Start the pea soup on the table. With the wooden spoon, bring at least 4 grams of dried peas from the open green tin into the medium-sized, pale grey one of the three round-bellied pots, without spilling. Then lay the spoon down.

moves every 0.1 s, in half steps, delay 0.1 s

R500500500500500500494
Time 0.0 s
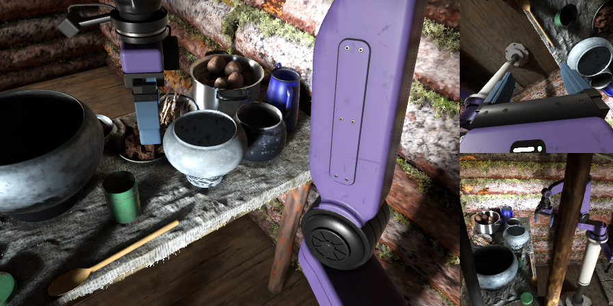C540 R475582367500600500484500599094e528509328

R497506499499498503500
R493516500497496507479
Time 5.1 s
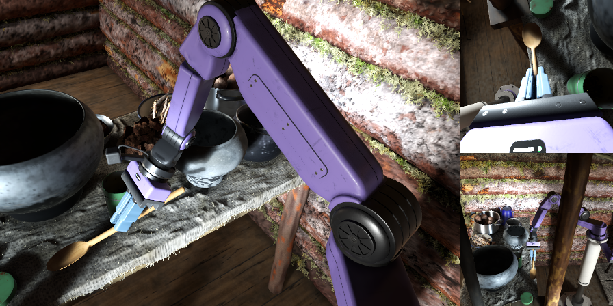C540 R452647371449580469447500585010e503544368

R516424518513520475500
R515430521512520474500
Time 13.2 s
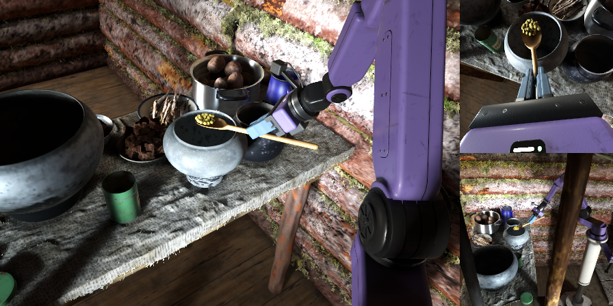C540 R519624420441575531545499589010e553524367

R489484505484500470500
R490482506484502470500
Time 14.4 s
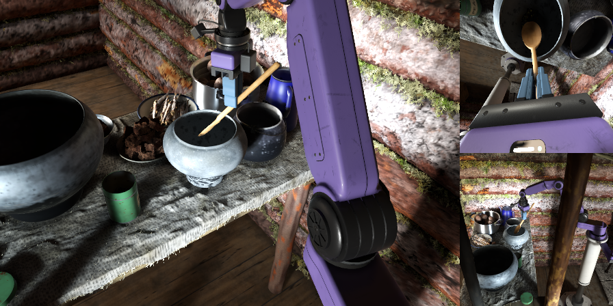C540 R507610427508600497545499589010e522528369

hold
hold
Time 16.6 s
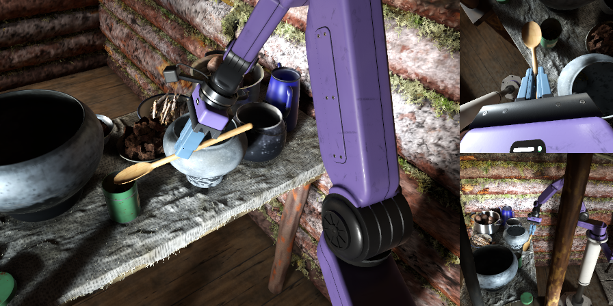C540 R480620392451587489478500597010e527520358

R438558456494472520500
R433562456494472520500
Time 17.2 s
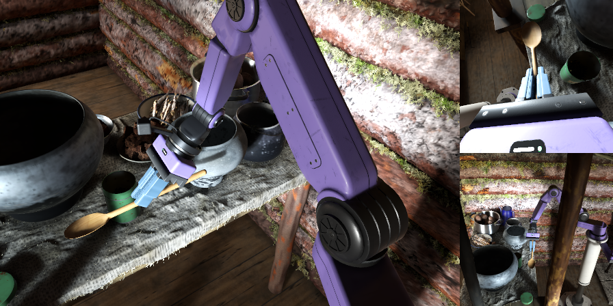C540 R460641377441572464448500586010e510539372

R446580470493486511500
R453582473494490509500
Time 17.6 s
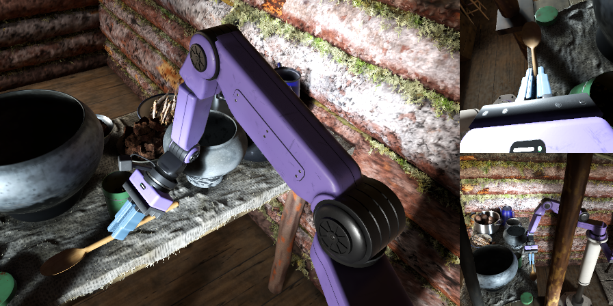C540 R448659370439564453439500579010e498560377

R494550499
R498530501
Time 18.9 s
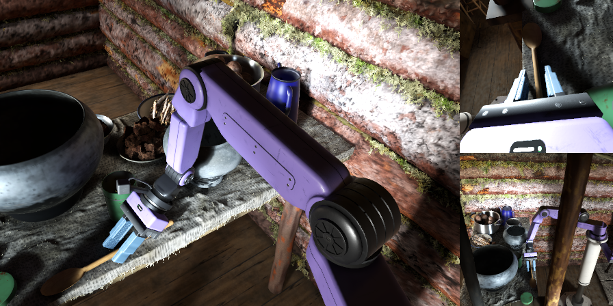C540 R446670369439563452438500578035e495571378

R505460497
R509438495
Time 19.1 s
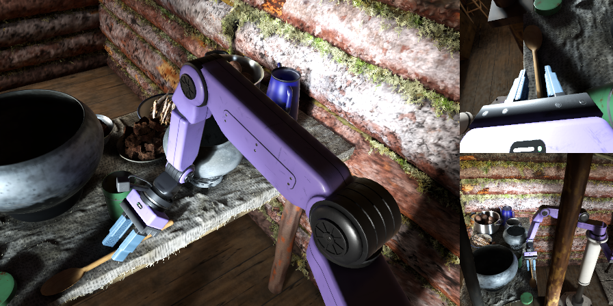C540 R446668369439563452438500578035e495570378

R516424488
R527420479
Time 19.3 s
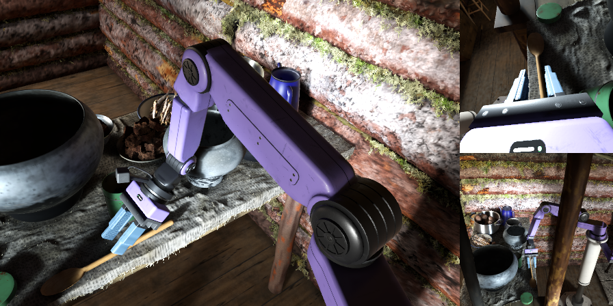C540 R447660368439563452438500578035e497563377

R534426472498500501538
R538432467
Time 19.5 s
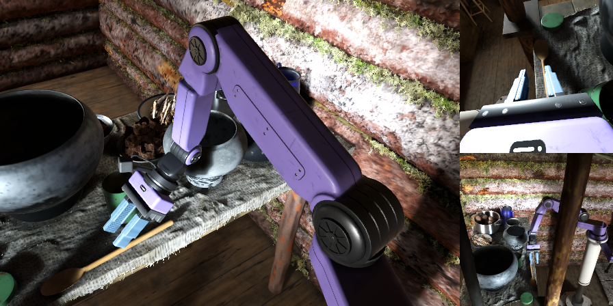C540 R451651366439563452438500579035e499554375

R534446472500500500540
R524466478500500500540
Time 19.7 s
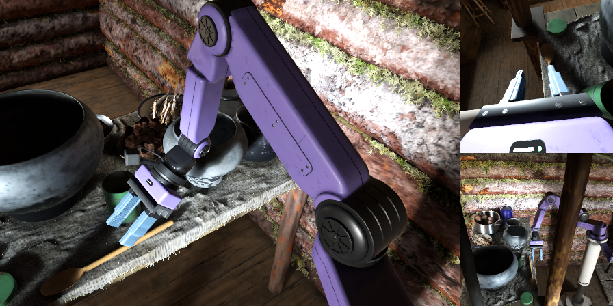C540 R455644362439563452438500579062e503546373

R513482487500498500519
hold
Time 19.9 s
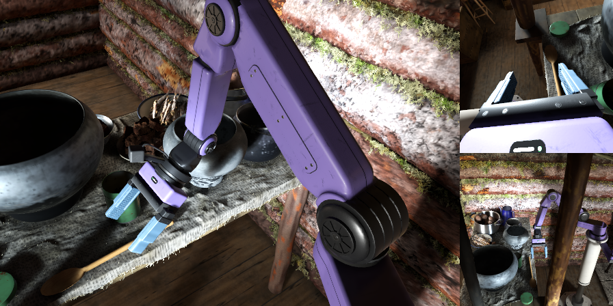C540 R457641360439563453438500579094e505541371

R502500499
hold
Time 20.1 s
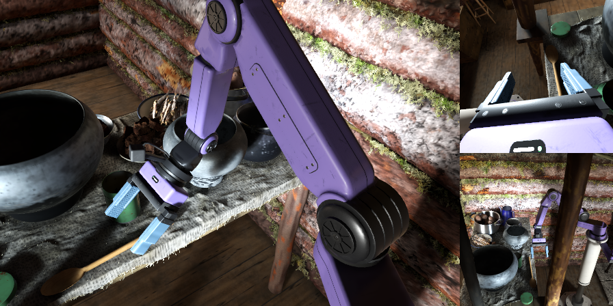C540 R458641360439563452438500578094e506540370

R500500500
hold
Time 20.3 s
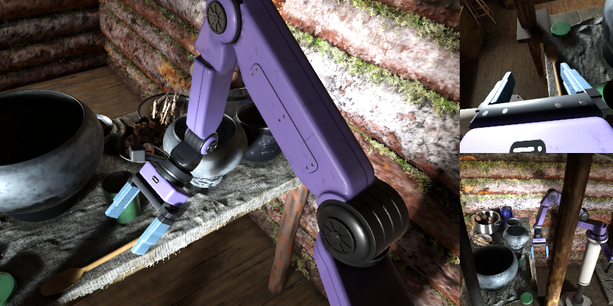C540 R458641360439563452438500578094e506541370

hold
hold
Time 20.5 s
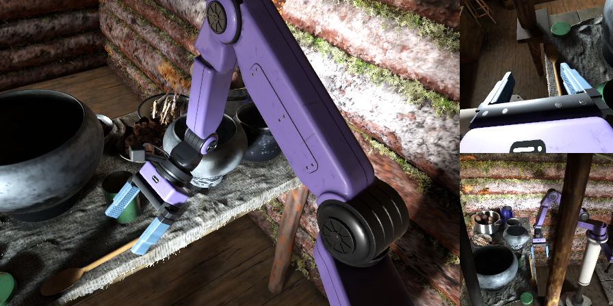C540 R458641360439563452438500578094e506541370

hold
hold
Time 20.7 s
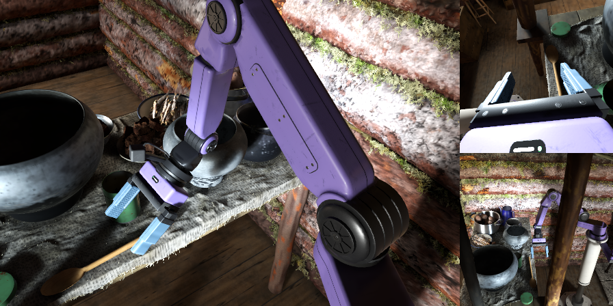C540 R458641360439563452438500578094e506541370

done
